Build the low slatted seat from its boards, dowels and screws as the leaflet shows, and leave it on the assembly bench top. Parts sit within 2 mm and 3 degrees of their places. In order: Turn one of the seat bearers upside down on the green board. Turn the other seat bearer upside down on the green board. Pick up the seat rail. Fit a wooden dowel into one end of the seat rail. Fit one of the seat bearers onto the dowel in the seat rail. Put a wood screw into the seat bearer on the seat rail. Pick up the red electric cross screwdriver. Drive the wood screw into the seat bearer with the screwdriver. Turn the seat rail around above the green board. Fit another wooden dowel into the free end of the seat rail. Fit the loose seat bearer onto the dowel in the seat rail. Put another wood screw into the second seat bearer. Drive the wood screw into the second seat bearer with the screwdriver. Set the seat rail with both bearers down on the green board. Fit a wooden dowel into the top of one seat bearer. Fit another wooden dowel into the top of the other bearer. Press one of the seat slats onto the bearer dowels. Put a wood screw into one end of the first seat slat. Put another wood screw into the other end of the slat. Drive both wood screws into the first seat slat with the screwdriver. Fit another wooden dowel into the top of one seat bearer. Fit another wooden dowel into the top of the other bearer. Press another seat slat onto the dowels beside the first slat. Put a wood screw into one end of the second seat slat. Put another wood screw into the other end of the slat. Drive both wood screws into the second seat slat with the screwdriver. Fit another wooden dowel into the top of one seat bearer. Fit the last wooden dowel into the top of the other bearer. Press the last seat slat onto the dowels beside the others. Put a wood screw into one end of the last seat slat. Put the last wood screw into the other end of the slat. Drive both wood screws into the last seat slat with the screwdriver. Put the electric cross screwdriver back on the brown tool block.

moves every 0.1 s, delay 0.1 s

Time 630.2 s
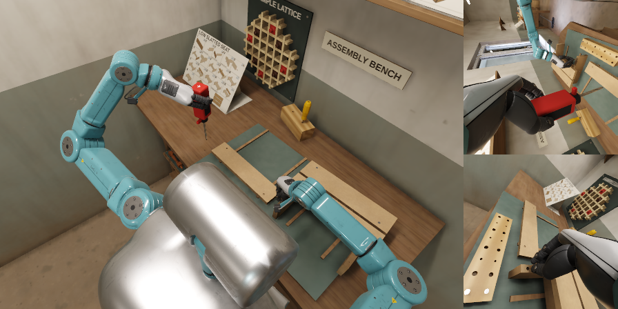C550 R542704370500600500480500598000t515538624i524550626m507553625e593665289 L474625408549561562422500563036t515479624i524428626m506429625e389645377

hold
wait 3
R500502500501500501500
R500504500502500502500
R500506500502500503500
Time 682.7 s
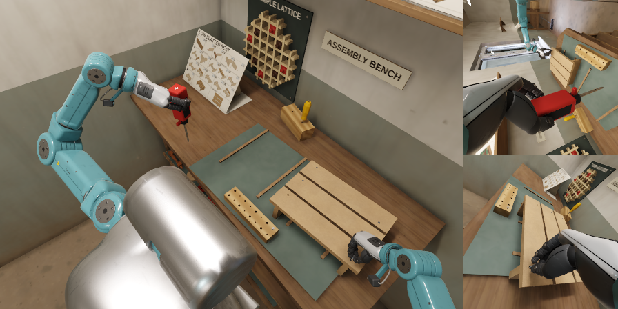C550 R591703320496600495479504598000t515538625i524552625m507551625e593654228 L459625406549561562422500562036t515479624i524428626m506429625e374645375

Rt500502499i500499500m500501500
Rt500499499i500504500m500505500
Rt500495500i500509500m500510501
Rt500493500i500510500m500510501
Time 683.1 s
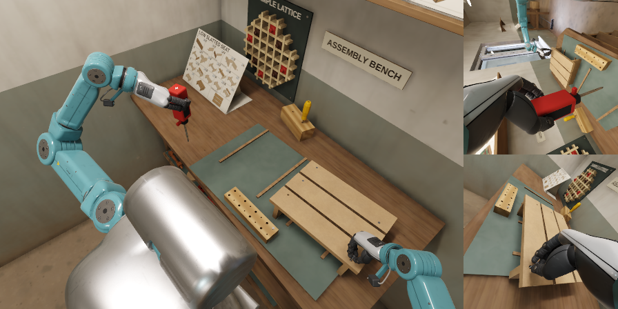C550 R591703320496600495479504598002t515537624i524554625m507554625e593654228 L459625406549561562422500562036t515479624i524428626m506429625e374645375

Ri500507500
hold
hold
hold
hold
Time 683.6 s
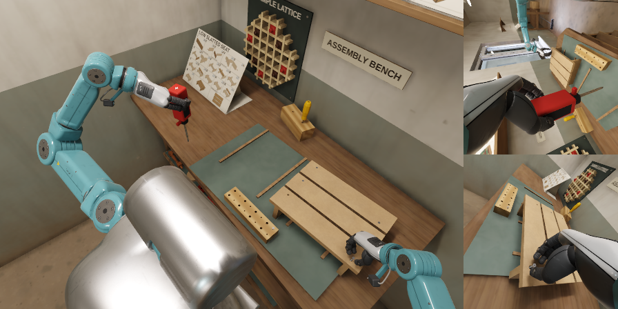C550 R591703320496600495479504598017t515531624i524563625m507563626e593654228 L459625406549561562422500562036t515479624i524428626m506429625e374645375

R500499500
R500497500
R500493500
R500487499
R500481499
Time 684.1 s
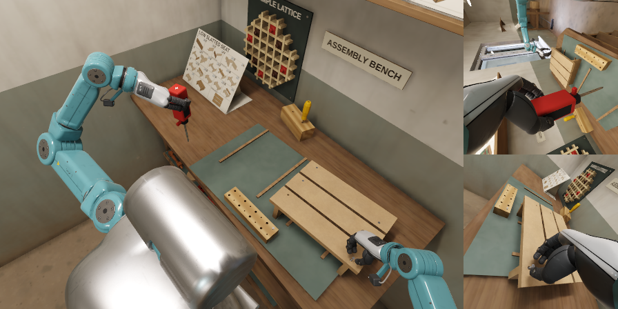C550 R591701320496600495479504598017t515531624i524563625m507563626e593654228 L459625406549561562422500562036t515479624i524428626m506429625e374645375

R493479504
R481482511501499500500
R468487518501498499500
R458491523e504495523
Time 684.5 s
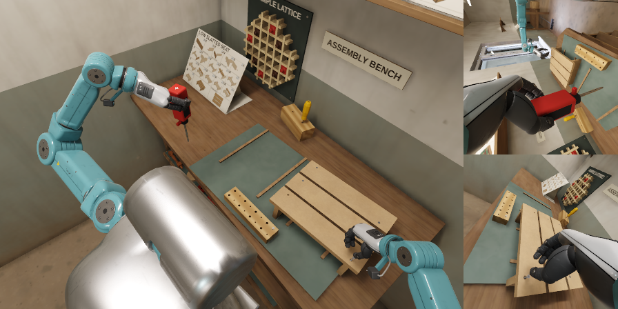C550 R586693323496600496478503598017t515531624i524563625m507563626e593652230 L459625406549561562422500562036t515479624i524428626m506429625e374645375

R451497528501499499500e504496530
R447503530502499499500e502499537
R445508531502498499500
R446513530
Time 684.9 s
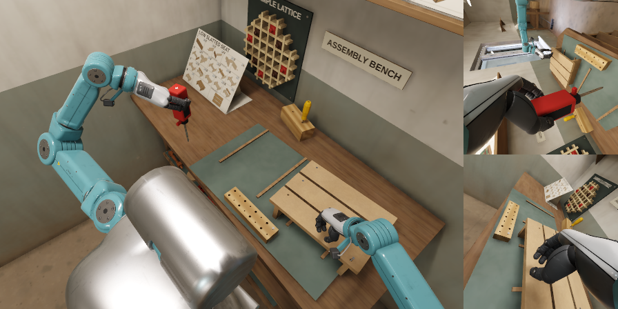C550 R566693334498600497477502597017t515531624i524563625m507563626e595651242 L459625406549561562422500562036t515479624i524428626m506429625e374645375

R448519529501498500500
R450522528502498500500
R456526524502498499500
R464528520e488515533
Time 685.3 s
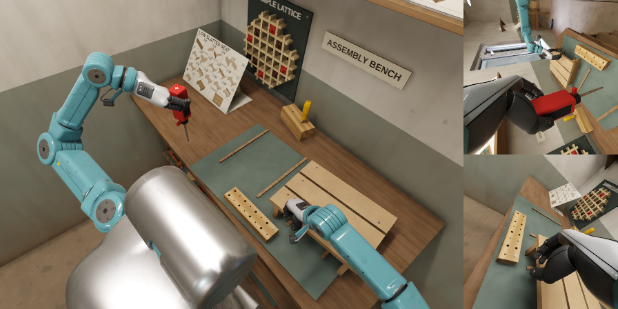C550 R544701346499600499474501597017t515531624i524563625m507563626e592655261 L459625406549561562422500562036t515479624i524428626m506429625e374645375

R475529514e490515522
R487529507501499500500e493517510
R496524502e497515502
R499512500501500500500e499507499
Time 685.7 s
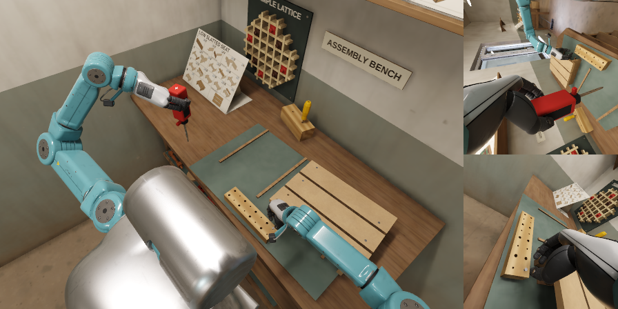C550 R535713351500600499473501596017t515531624i524563625m507563626e588662271 L459625406549561562422500562036t515479624i524428626m506429625e374645375

hold
hold
hold
hold
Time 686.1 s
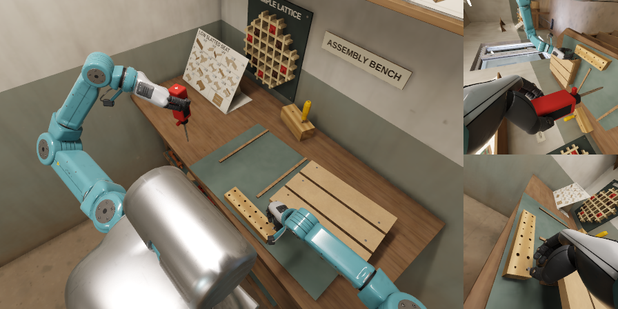C550 R535715352500600500473500596017t515531624i524563625m507563626e588663271 L459625406549561562422500562036t515479624i524428626m506429625e374645375

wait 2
R500510499
R500519498
R500520499
R500515500
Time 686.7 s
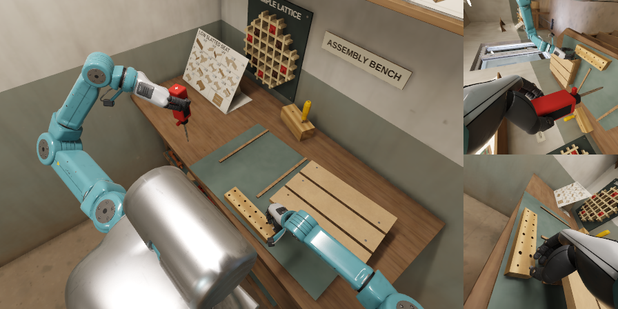C550 R535719351500600500473500596017t515531624i524563625m507563626e587666271 L459625406549561562422500562036t515479624i524428626m506429625e374645375

R500508500
hold
hold
hold
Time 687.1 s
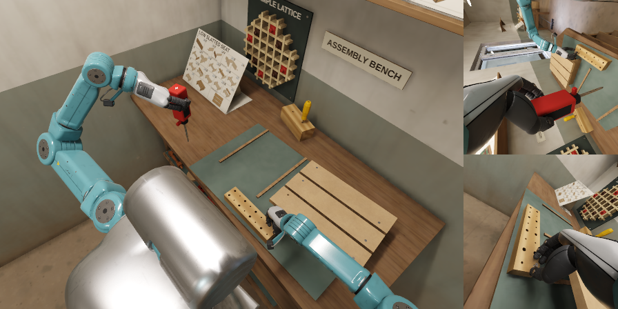C550 R535722351500600500473500596017t515531624i524563625m507563626e587668270 L459625406549561562422500562036t515479624i524428626m506429625e374645375

Rt500503500i500498500m500497500
Rt500505500i500495500m500494500
hold
Rt500499500i500495500m500494500
R500501500t500499500i500495500m500494500
Ri500495500m500494500
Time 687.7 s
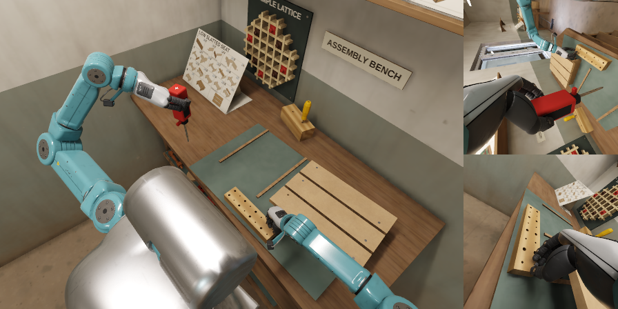C550 R535722351500600500473500596009t515533625i524558625m507557626e587668270 L459625406549561562422500562036t515479624i524428626m506429625e374645375

Ri500494500
Rt500505499i499498499m500499499
Rt500506499i499499499m500499499
hold
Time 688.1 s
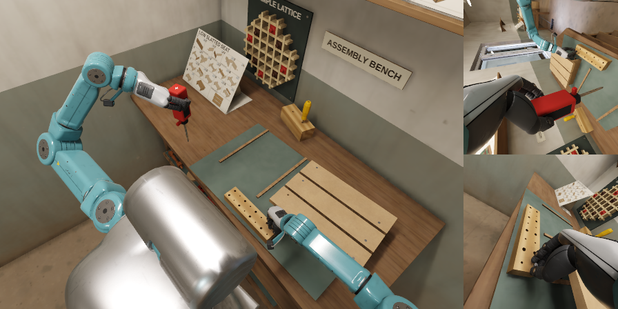C550 R535722351500600500473500596004t515533625i524552626m507551625e587668270 L459625406549561562422500562036t515479624i524428626m506429625e374645375

Ri500499500
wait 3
R500499501
hold
R500498500
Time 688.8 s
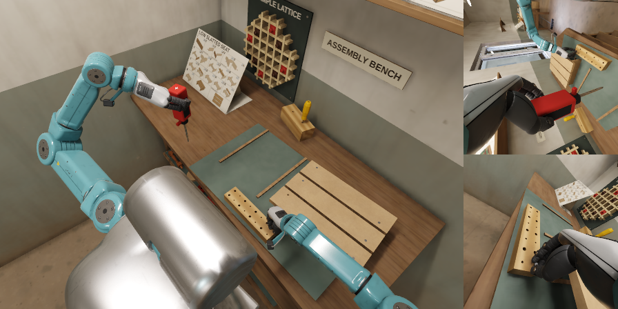C550 R535722351500600500473500596002t515535624i524553626m507551625e587668270 L459625406549561562422500562036t515479624i524428626m506429625e374645375

Rm500499500
R500499500
hold
Ri500498499m500499499
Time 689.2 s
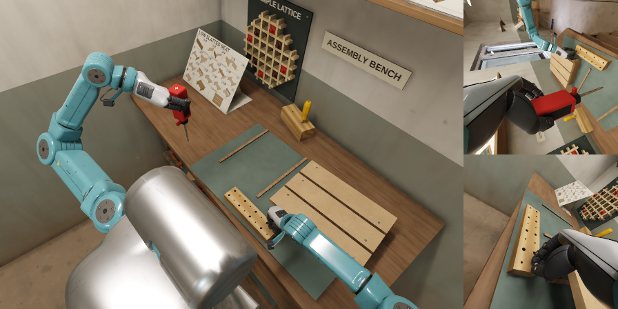C550 R535722351500600500473500596001t515536624i524553625m507551625e587668270 L459625406549561562422500562036t515479624i524428626m506429625e374645375

hold
hold
R500498500
R500497500
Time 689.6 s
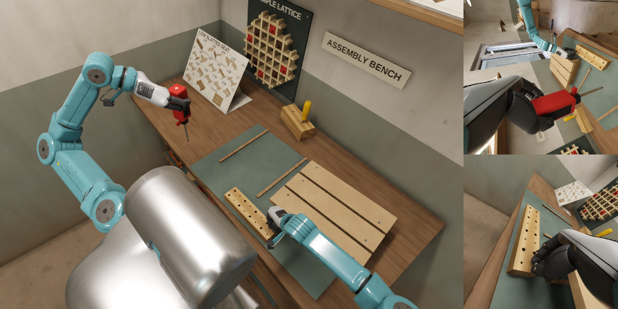C550 R535722351500600500473500596000t515536624i524552625m507550624e587668270 L459625406549561562422500562036t515479624i524428626m506429625e374645375

R500495500
R500493499
R500491499
R500490500
